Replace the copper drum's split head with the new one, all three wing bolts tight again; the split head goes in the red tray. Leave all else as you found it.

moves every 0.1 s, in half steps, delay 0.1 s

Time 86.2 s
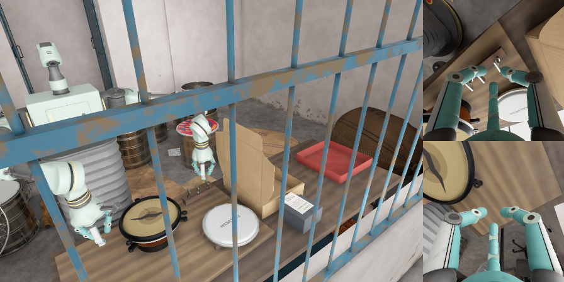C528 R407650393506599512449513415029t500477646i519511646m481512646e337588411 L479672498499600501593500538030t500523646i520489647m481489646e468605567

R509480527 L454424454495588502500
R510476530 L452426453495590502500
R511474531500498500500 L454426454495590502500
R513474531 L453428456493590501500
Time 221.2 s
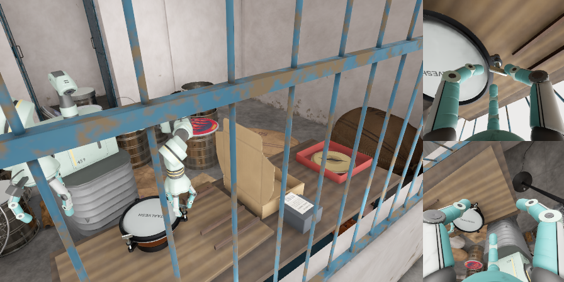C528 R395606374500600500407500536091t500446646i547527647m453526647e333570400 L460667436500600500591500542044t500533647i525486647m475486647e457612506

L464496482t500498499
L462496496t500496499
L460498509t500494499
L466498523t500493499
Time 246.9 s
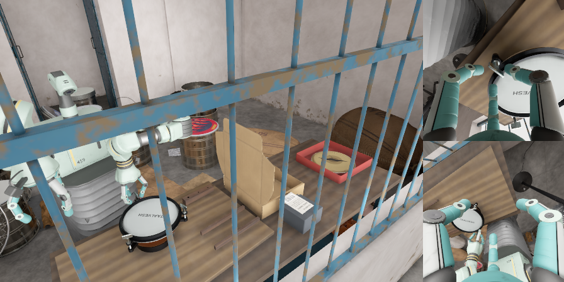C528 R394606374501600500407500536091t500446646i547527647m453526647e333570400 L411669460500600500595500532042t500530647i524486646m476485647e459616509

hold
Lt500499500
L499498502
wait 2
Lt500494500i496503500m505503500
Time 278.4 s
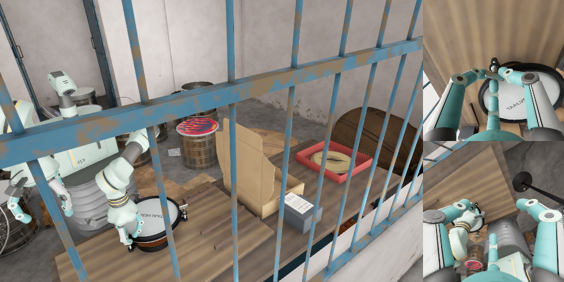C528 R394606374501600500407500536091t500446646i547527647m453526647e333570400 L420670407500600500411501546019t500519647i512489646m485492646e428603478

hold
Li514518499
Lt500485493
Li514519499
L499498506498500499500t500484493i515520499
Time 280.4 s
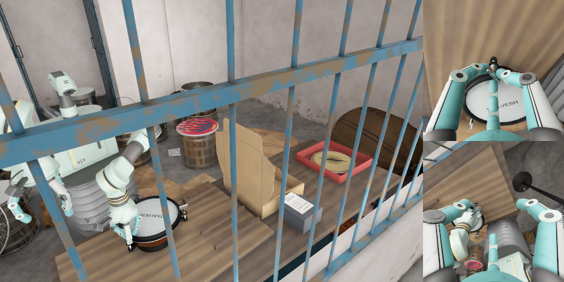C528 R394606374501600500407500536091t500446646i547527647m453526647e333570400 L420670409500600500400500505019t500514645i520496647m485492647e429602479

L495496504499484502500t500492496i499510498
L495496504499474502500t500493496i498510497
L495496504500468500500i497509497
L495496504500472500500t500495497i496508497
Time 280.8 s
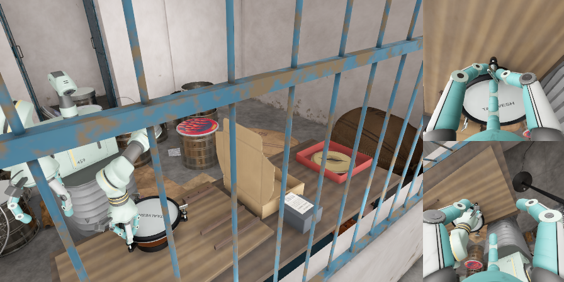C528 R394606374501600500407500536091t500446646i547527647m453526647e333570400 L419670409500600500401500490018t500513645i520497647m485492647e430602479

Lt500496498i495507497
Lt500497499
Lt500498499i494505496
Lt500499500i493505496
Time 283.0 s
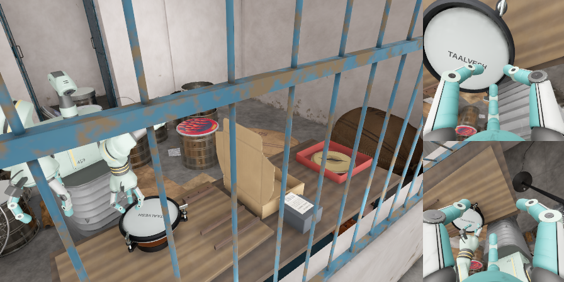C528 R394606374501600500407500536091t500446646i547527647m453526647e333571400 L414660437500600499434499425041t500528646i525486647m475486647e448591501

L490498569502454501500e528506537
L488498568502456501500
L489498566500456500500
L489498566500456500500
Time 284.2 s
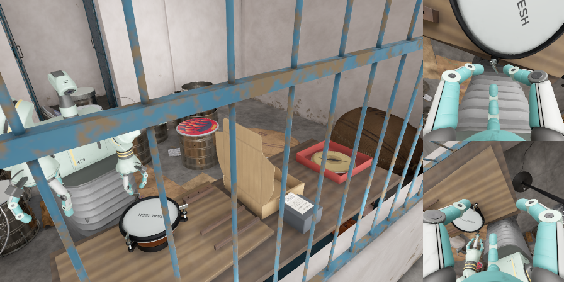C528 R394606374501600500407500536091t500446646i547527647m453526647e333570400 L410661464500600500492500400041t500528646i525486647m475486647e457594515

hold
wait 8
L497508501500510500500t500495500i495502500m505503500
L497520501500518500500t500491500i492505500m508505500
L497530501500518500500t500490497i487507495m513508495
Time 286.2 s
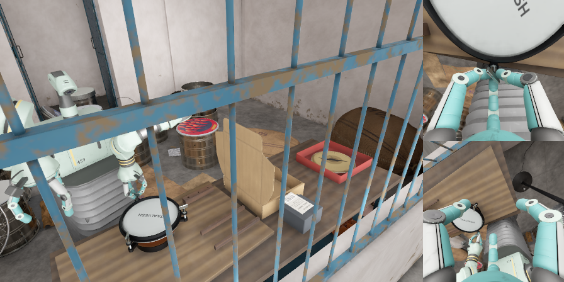C528 R394606374501600500407500536091t500446646i547527647m453526647e333570400 L410670464500600500468500405009t500515645i510493644m492495643e458598513

L503498504499544502500t500502501
L505498503500544500500i502500501
L505498503498544499500t500499500
L504498502498546499500t500499500
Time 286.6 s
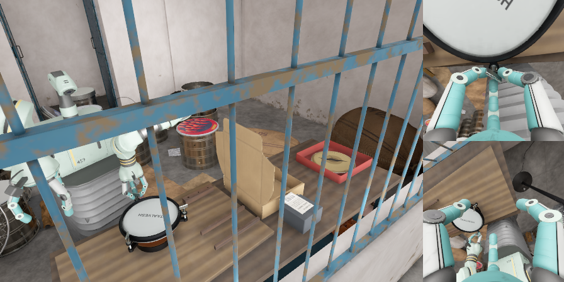C528 R394606374501600500407500536091t500446646i547527647m453526647e333570400 L411670464500600500444500417018t500518647i514490647m486492647e458597514

L504498502498546499500
L504498502500544500500t500498499i503503500
L504498502500544500500t500497499
L502498501500544500500t500496498i505504501
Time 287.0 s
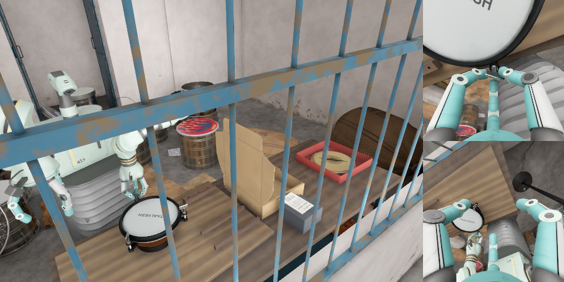C528 R394606374501600500407500536091t500446646i547527647m453526647e333570400 L412670464500600500425500434019t500520648i511488646m486492647e458596515

L501498503500544500500t500495498i506504501
L501498503500536500500t500494498
L498498504500496500500t500492497i509506502
Li511508502
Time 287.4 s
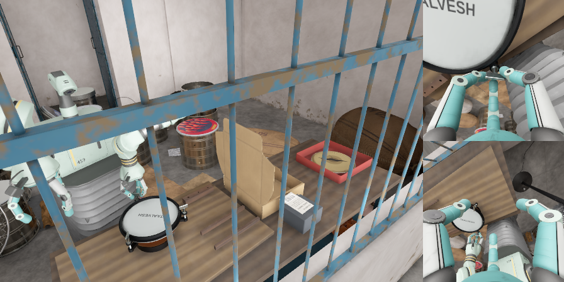C528 R395606373500600500407500536091t500446646i547527647m453526647e333570400 L412670463499600499412499452020t500521648i508485645m486492647e458595515

Lt500491496i512509502
Lt500490496i512509502
Li512510502
Lt500489496i513510502
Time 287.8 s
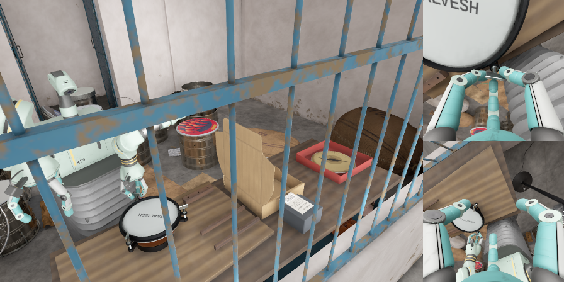C528 R394606374501600500407500536091t500446646i547527647m453526647e333570400 L412670464500600499417499445020t500520648i510486646m486492647e458595515

L500498504500510500500i513511502
L499498506501518498500t500488496i514512502
L499498506501526498500t500487495i515513502
L499500506501528498500
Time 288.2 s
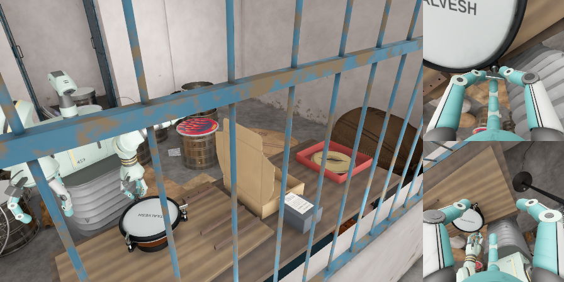C528 R394606373501600500407500536091t500446646i547527647m453526647e333570400 L412670464500600500413500450020t500521648i510486646m486492647e458595515

L499500506t500485494i516514502
L499500506500514500500i517515501
Lt500484493i518516501
Lt500483493i519517501
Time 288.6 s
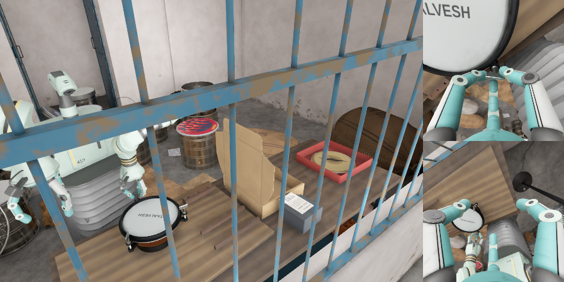C528 R394606374501600500407500536091t500446646i547527647m453526647e333570400 L412670463500600499410500457020t500521648i510486646m486492647e458594515

L499500506502504501500t500483492i520518501
Lt500482492
Li521519501
Lt500481491i522520501
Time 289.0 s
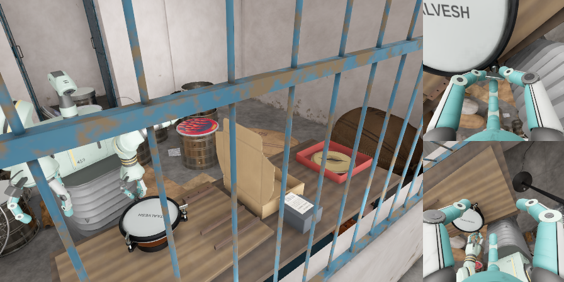C528 R394606373501600500407500536091t500446646i547527647m453526647e333570400 L412670464500600500410500457020t500520648i510486646m486492647e458594515

L499500506500496500500
L496500507500482500500t500480490i523521500
L495500506500468500500i523522500
L493500505500458500500t500479490i523522499
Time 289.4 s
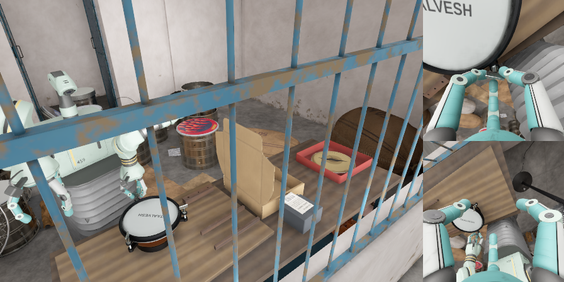C528 R394606374501600500407500536091t500446646i547527647m453526647e333570400 L412670464500600500416500446020t500520647i513488647m486492647e458595515

L493500505500454500500t500479490i523523499
L492498503500454500500i522524498
L494498504500462500500t500479489
L495498502500476500500i518523497
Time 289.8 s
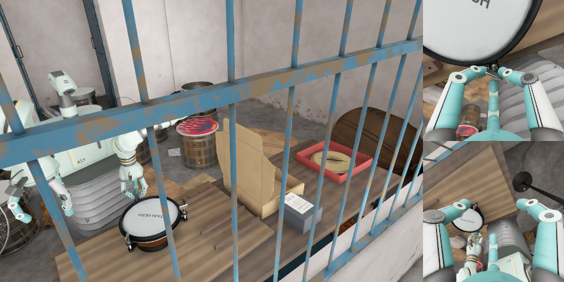C528 R394606374501600500407500536091t500446646i547527647m453526647e333570400 L411670464500600500432500427020t500518647i519491647m486492647e458596514

hold
Li515521497
Li513521497
Li512521497
Li511521497
Li510521497
hold
L497498501499490502500t500480489i509520497
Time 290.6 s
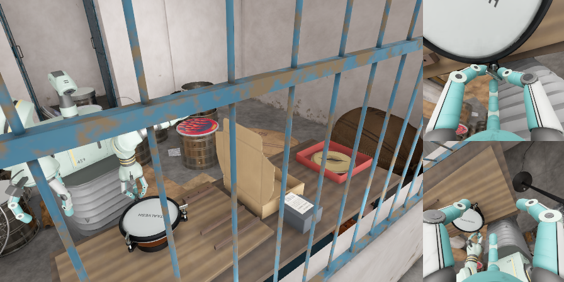C528 R395606374501600500407500536091t500446646i547527647m453526647e333570400 L411670464501600500436500423020t500517647i519492647m486492647e458596514

L496498500499474502500i508520497
L496498500499462502500i507520497
L496498500500458500500i506519497
L496498498500460500500i505519497
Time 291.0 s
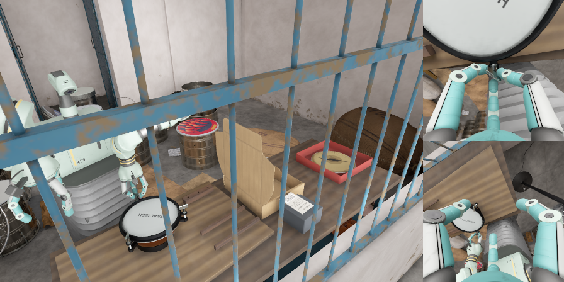C528 R394606374501600500407500536091t500446646i547527647m453526647e333570400 L410670464500600500452500412019t500515646i521494648m486492647e458597514

L498498499500464500500t500483490i503519496
L498498499499474502500t500484491i502519496
Lt500486491i499516496
Lt500486492i498514496
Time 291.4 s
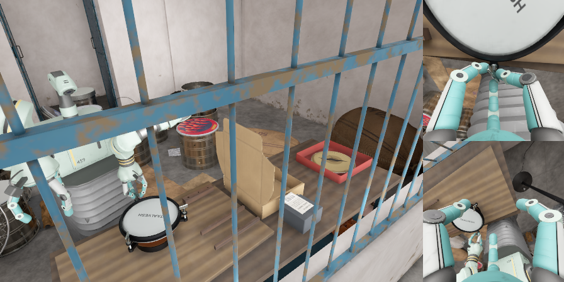C528 R394606374501600500407500536091t500446646i547527647m453526647e333570400 L410670464500600500469500405018t500513645i522496648m486492647e458598513

Lt500487492i497514495
Lt500488493i496513495
Lt500489494i495513495
Lt500497495i501508495m493496500
Lt500509497i509502496m486492500
Lt500517498i516498496m482490500
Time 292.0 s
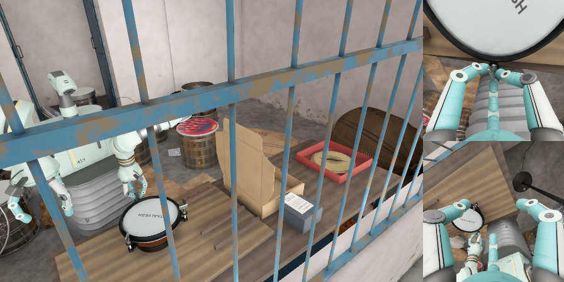C528 R395606374501600500407500536091t500446646i547527647m453526647e333571400 L410670464500600500469500405023t500515643i522496646m481489647e458598513

Lt500520500i517495498
Lt500517503i515493499
Lt500510504i505491502m497498500
Li498492502
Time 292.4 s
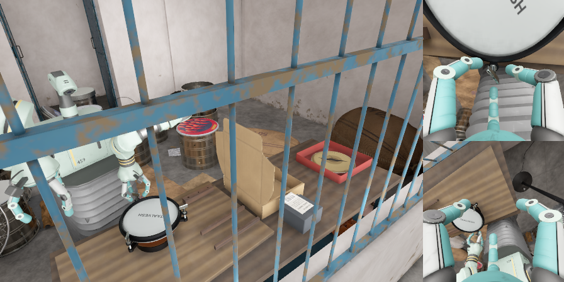C528 R394606374501600500407500536091t500446646i547527647m453526647e333570400 L410670464500600500468500405060t500536645i539489644m468482647e458598513

Li494493502
L500492504i495495501
L500478504i497497501
L498460504
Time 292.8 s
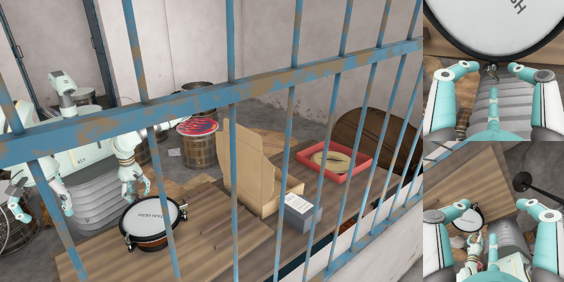C528 R394606374501600500407500536091t500446646i547527647m453526647e333570400 L410669464500600500468500405059t500537646i533482646m468481647e458598514

L498446504
L492434507
L486424515
L476416521
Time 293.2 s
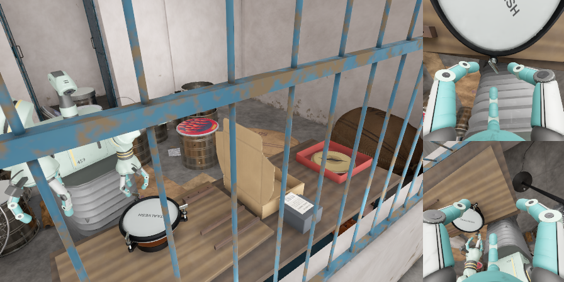C528 R394606374501600500407500536091t500446646i547527647m453526647e333570400 L409659465500600500468500405059t500537646i533481647m468481647e457591516

L468414528
L466420532
L469434529
L477452522
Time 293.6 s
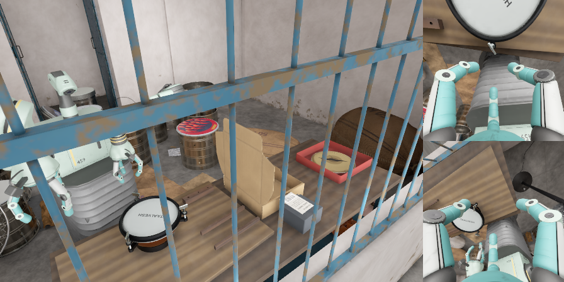C528 R394606374501600500407500536091t500446646i547527647m453526647e333570400 L404644470500600499468500405059t500537646i533481647m468481647e454583518

L487472512
hold
hold
hold
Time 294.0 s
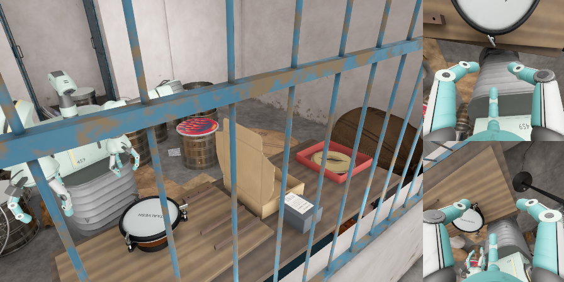C528 R394606374501600500407500536091t500446646i547527647m453526647e333571400 L403642470500600500468500405059t500537646i533481647m468481647e453581519

hold
hold
hold
hold
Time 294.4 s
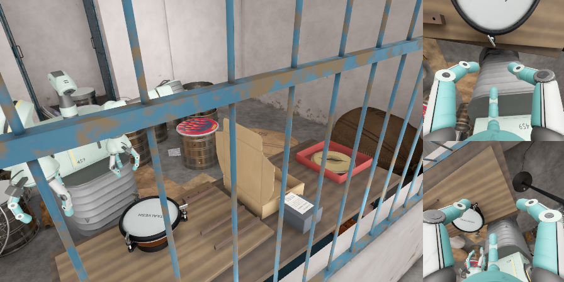C528 R394606374501600500407500536091t500446646i547527647m453526647e333570400 L403642470500600500468500405059t500537646i533481647m468481647e453581519

hold
hold
hold
hold
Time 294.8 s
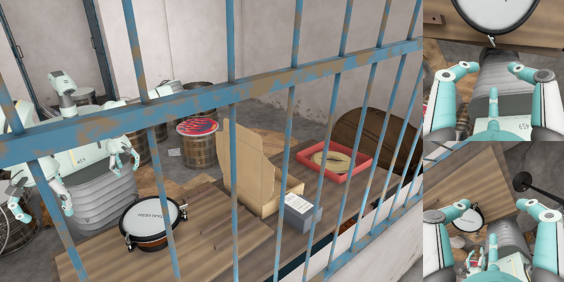C528 R394606374501600500407500536091t500446646i547527647m453526647e333570400 L403642470500600500468500405059t500537646i533481647m468481647e453581519

done
